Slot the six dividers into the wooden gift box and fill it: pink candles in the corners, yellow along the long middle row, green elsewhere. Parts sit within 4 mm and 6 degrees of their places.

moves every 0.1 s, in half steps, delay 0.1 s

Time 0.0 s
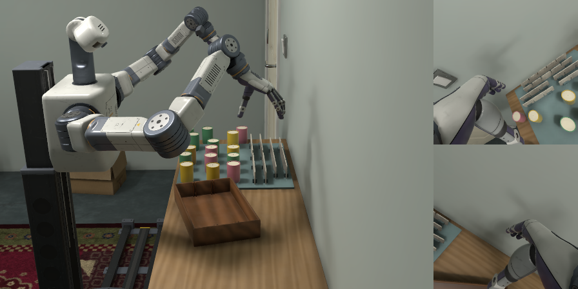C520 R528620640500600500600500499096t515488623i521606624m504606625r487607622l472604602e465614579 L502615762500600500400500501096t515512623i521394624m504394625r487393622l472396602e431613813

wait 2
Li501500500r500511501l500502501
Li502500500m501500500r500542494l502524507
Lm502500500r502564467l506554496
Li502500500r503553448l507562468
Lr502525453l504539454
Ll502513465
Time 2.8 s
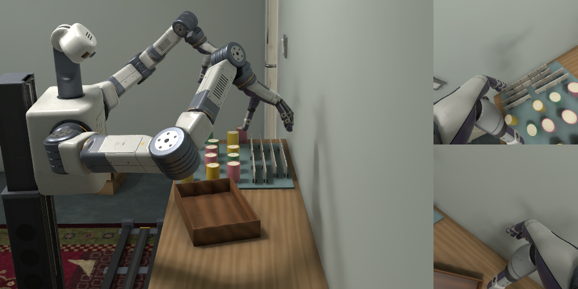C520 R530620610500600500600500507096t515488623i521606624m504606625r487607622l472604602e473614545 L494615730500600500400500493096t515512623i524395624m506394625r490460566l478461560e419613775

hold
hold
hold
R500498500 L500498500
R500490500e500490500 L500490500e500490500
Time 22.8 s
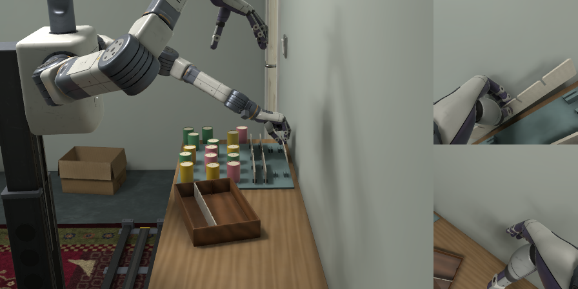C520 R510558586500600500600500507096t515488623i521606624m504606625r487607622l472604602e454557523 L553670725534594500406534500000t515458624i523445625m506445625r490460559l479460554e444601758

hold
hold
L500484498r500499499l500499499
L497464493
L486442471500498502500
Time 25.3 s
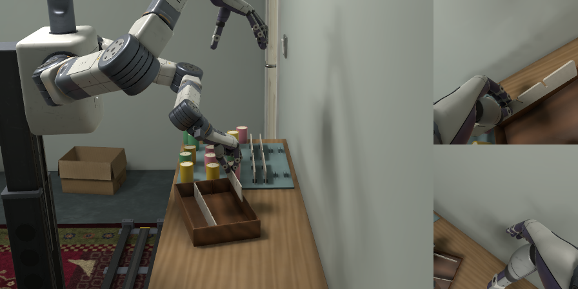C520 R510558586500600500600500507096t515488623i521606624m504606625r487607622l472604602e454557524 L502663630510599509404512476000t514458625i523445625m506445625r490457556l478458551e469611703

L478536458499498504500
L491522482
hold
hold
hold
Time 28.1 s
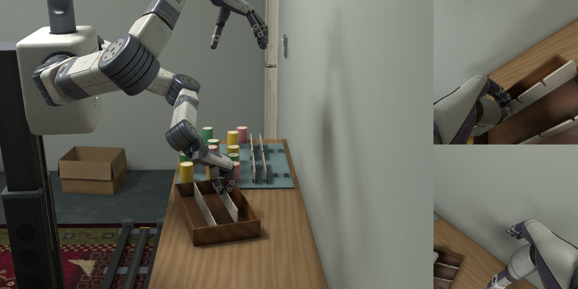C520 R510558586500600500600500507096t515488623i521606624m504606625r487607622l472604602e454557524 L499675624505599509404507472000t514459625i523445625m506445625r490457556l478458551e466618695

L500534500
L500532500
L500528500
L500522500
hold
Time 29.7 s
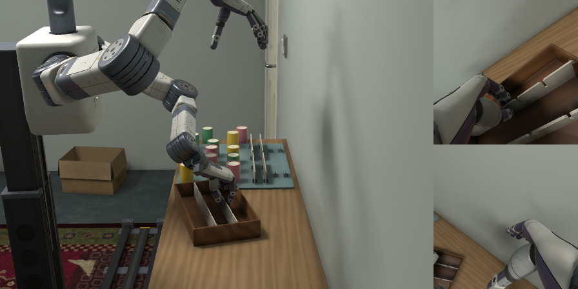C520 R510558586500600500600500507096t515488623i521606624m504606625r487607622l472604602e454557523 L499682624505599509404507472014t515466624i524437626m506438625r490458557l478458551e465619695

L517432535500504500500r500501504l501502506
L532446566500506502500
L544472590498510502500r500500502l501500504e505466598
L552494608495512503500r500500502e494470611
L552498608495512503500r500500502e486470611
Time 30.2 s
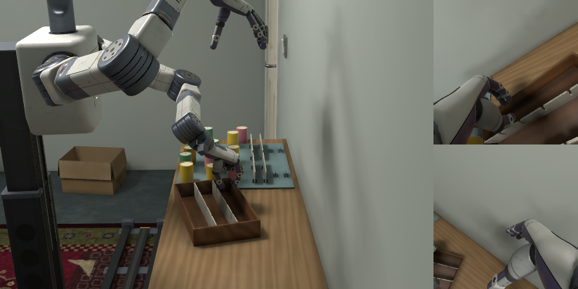C520 R510558586500600500600500507096t515488623i521606624m504606625r487607622l472604602e454557523 L506672637505600508403507477021t514472625i524435625m506435625r490459562l479461558e467612712

L550500607495512503500r500500502l500500501e479474604
L550498605496512501500r500500502e474474597
L552500608498512502500r500500502e469474592
L552498608497512504500e466474584
L554500608495512503500e465474577
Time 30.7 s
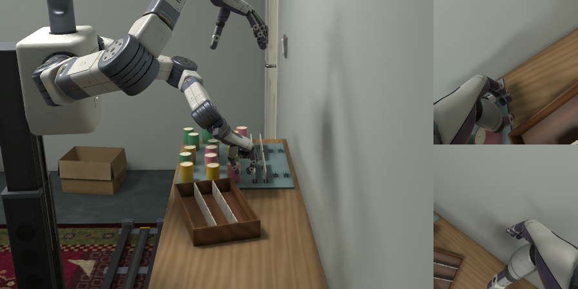C520 R510558586500600500600500507096t515488623i521606624m504606625r487607622l472604602e454557523 L517672662503600505401504487021t514471625i524435625m506435625r490460565l478461559e461606735

L552500608496512501500e464476571
L550504605496512501500e466478561
L548506603496510501500e467482551
L547514597496510501500e471484542
L543520588498510502500
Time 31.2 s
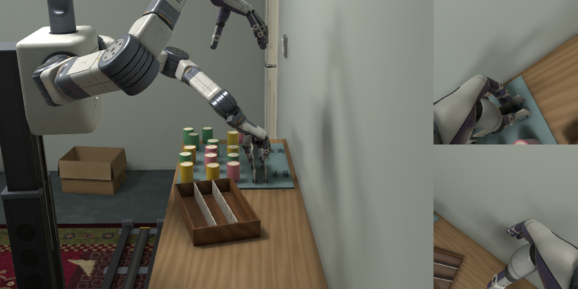C520 R510558586500600500600500507096t515488623i521606624m504606625r487607622l472604602e454557523 L529672686501600501400501496021t514471625i524435625m506435625r490460566l478461559e453601748

L532522568498508502500
L523520546
L511512522498502500500
hold
hold
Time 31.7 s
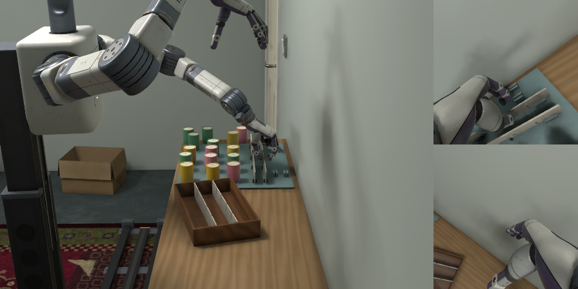C520 R510558586500600500600500507096t515488623i521606624m504606625r487607622l472604602e454557523 L535676699500600500400500501021t514471625i524435625m506435625r490460566l478461559e451601751

hold
L500512500t501494500i500505500m500504501
L498524500
L498534500t500494500i500506500m500505500
L500530500502500500500t500495500i500506500m500506500
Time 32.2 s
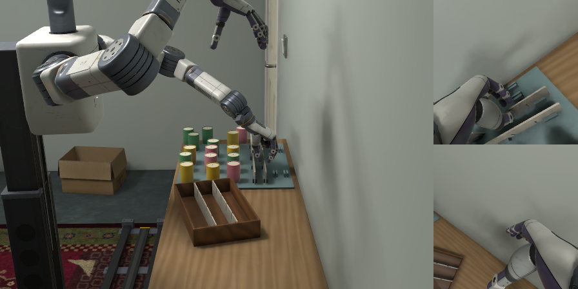C520 R510558586500600500600500507096t515488623i521606624m504606625r487607622l472604602e454557523 L535680699500600500400500501012t515466625i524440626m506439626r490460566l478461559e451603750

L500522500t500495500i500506500m500506500
L500510500t500495500i500506500m500506500
Lt500495500i500506500m500506500
Li500502500m500503500
Lt500494498i499503498m500502498
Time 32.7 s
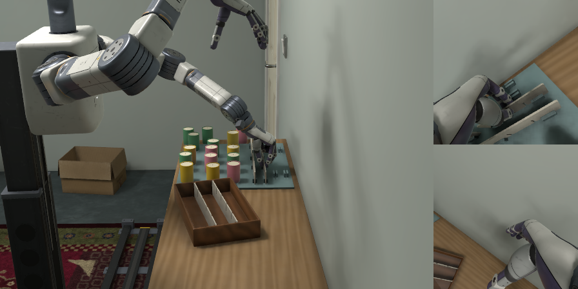C520 R510558586500600500600500507096t515488623i521606624m504606625r487607622l472604602e454557523 L535682699500600501400500501000t515462625i525446627m507446626r490460566l478461559e451604749

L500500500t501489496i498505497m499504497r500500497l501500497
L500494500t501486494i498505497m499505496
L500482500i499505497r500500497
L500464500i499505497m500504498r500500497l501500498
L500450500i499504497m500503499l501500498
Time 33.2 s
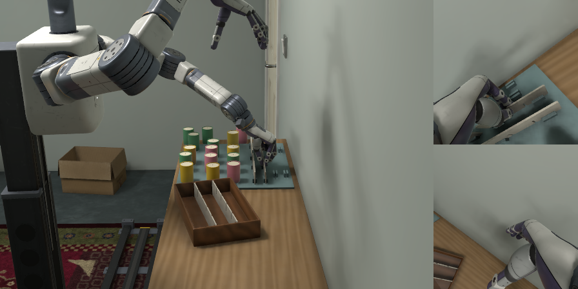C520 R510558586500600500600500507096t515488623i521606624m504606625r487607622l472604602e454557523 L535680699500600501400500500000t515462624i524449626m506448624r490460562l479461556e451603750

L498444500r500500497l500500498
L500448500t502486495r500500497l500500498e500472510
L500466500e501474508
Lt502488496i499506498r500499497l500499498e502488502
hold
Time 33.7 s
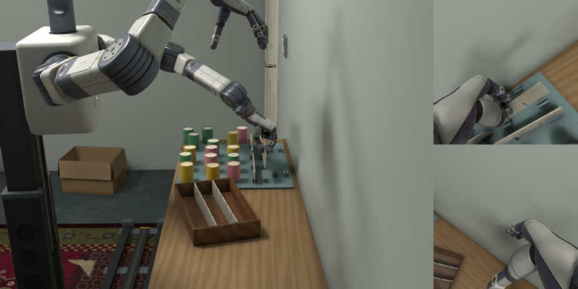C520 R510558586500600500600500507096t515488623i521606624m504606625r487607622l472604602e454557523 L535670699500600501400500501000t515460624i524446625m506446625r490460558l479460553e451598752

hold
Li498507497m500505497r500499499l500499499
L498492498
L497474495500502500500
L490462474500510500500r499499499l500499499
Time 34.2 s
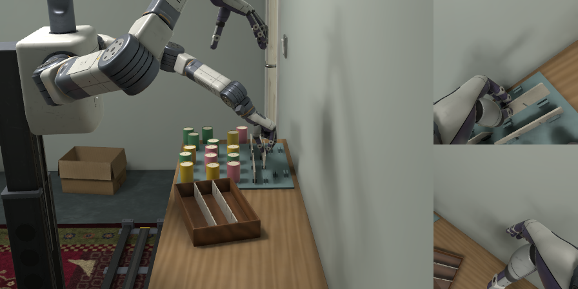C520 R510558586500600500600500507096t515488623i521606624m504606625r487607622l472604602e454557523 L535668698500600501400500501000t515460624i524447625m507446625r490458557l478459552e451597753

L479460442500522498500
L466472409498534498500e511486492
L459484392499542496500
L456494386501544496500
L456500386501544496500
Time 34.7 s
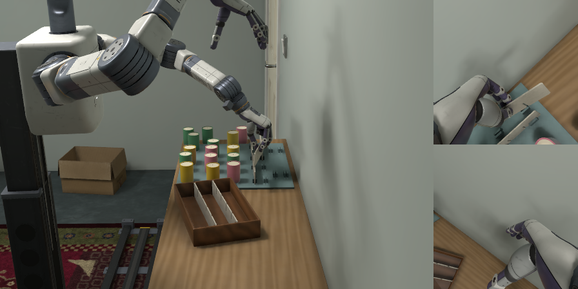C520 R510558586500600500600500507096t515488623i521606624m504606625r487607622l472604602e454557523 L528662679503600500404503526000t515460624i524447625m507446625r490458556l478458551e453595750

L456500386498544498500e528504464
L455500388498542498500e528502462
L456498386499544496500e531500456
L456500386501544496500e532504450
L456500386501544496500e533502447
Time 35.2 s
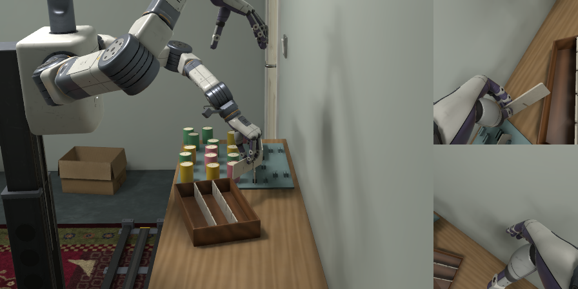C520 R510558586500600500600500507096t515488623i521606624m504606625r487607622l472604602e454557524 L517662652505600499419505558000t515460624i524447625m507446625r490458556l478458551e460596741

L456500386501542496500e534500441
L456502386499544496500e535498433
L458500386499544496500
L458500386498544498500
L457502388498542498500
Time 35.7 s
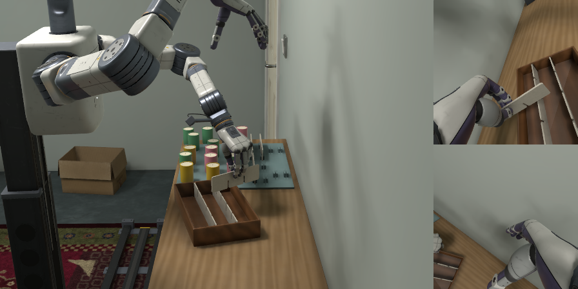C520 R510558586500600500600500507096t515488623i521606624m504606625r487607622l472604602e454557524 L507663625508600497444507583000t515460624i524447625m507446625r490458556l478458551e468596725

L457510392499540496500
L458520396499540496500e520504416
L466526411501534496500e514504423
L476528435500526498500e510504439
L486522461
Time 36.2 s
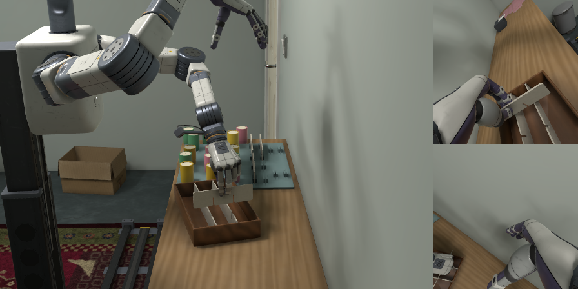C520 R510558586500600500600500507096t515488623i521606624m504606625r487607622l472604602e454557523 L499667603509599494471508595000t515460624i524447625m507446625r490458556l478458551e472597707

L492512485498506500500
hold
hold
hold
L502506498502498502500
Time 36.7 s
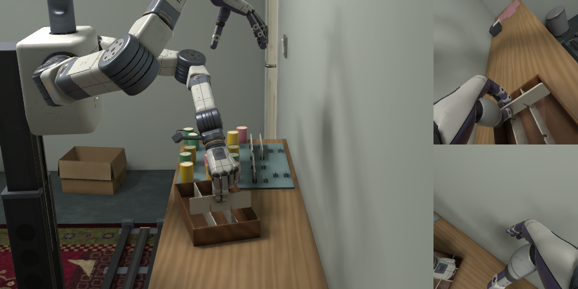C520 R510558586500600500600500507096t515488623i521606624m504606625r487607622l472604602e454557524 L498668601509599493474509596000t515460624i524447625m507446625r490458556l478458551e472598705

L505510497504496503500
L505512497
L504510499
L502512500
L500514500
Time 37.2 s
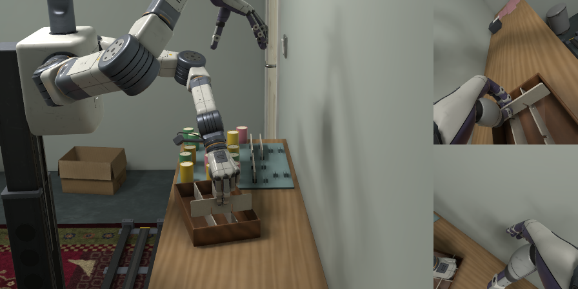C520 R510558586500600500600500507096t515488623i521606624m504606625r487607622l472604602e454557524 L498671601508600495472507596000t515460624i524447625m507446625r490458556l478458551e472599703

L498516500
L500516500
L500512500
hold
hold
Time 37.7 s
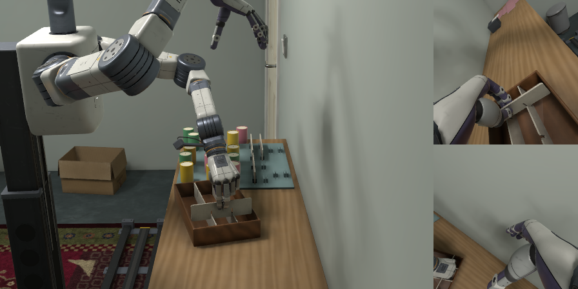C520 R510558586500600500600500507096t515488623i521606624m504606625r487607622l472604602e454557524 L498674601508600495472507596000t515460624i524447625m507446625r490458556l478458551e472601703

hold
L500508500
L500516502
L500526502
L500530500
L500534500t503489496m499505498r500499500
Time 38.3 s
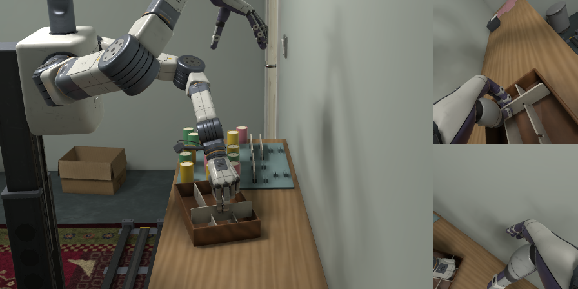C520 R510558586500600500600500507096t515488623i521606624m504606625r487607622l472604602e454557524 L498678601508600495472507596000t515460624i524447625m507446625r490458556l478458551e471603702

L500532500
L500528500
L500522500500498500500
hold
hold
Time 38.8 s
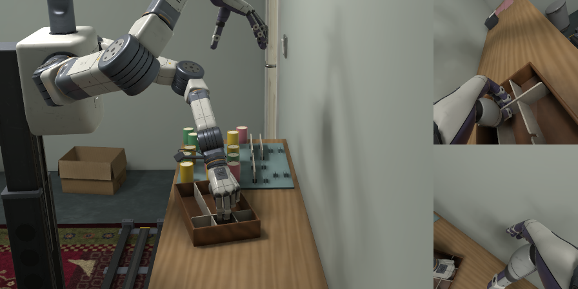C520 R510558586500600500600500507096t515488623i521606624m504606625r487607622l472604602e454557524 L498683601508600495471507595000t515460624i524447625m506446625r490457556l478458551e470607701

hold
Lt501494498i499504499m500502499
L500502500500502500500t501500500i500501500m500501500
Lt500502500i500498500m500498500
L500500500500500500500t500504500i500496500m500496500
L500488500t500510500i500488500m500490500r500501502l500501501
